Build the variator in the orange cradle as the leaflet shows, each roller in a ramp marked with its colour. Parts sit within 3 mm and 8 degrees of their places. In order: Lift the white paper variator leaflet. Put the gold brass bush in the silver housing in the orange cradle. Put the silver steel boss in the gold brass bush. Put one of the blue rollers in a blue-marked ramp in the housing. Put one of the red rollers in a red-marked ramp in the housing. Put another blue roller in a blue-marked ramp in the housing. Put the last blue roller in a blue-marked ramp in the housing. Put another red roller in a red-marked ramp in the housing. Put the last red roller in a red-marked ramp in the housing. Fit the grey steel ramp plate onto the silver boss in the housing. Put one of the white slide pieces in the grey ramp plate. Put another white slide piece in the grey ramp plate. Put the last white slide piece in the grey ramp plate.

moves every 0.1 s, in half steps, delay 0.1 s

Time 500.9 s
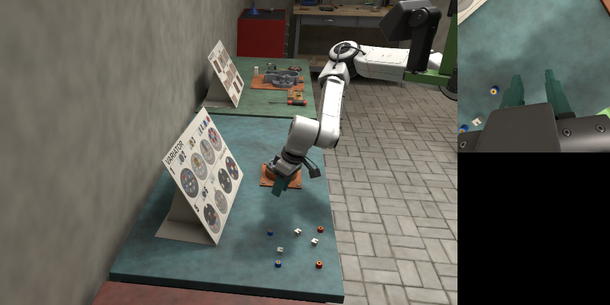C528 R538685522478596517558499581032e594593582

R473554395507500510500e435562409
R479548417506500509500e453552423
R486534445504500508500
R492516471
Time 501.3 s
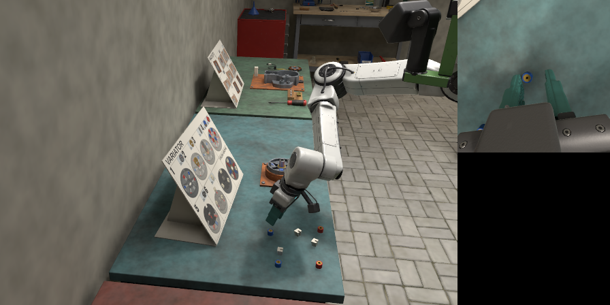C528 R533695502471593521559500581032e580606564

R497506488
hold
hold
hold
R500506503
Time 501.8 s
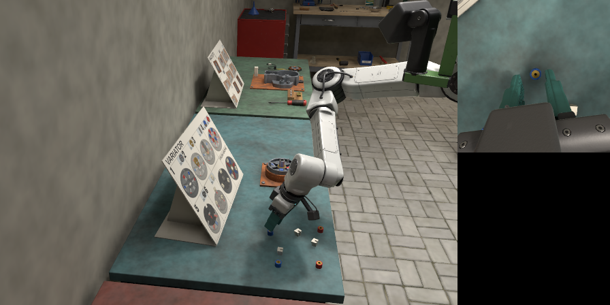C528 R533696499470593522559500581032e578608560

R499514504
R499526504
R499532502
R500528500e500514493
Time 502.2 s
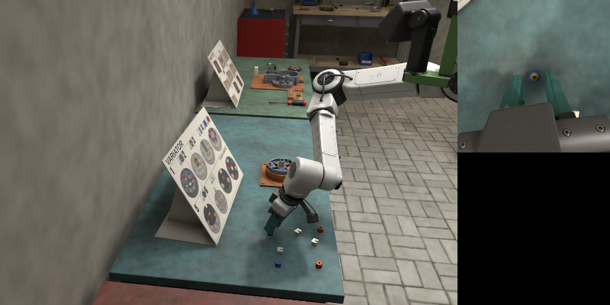C528 R532700500470593522559500581032e579610560

R500520500e499506494
R500510500
hold
R500500500
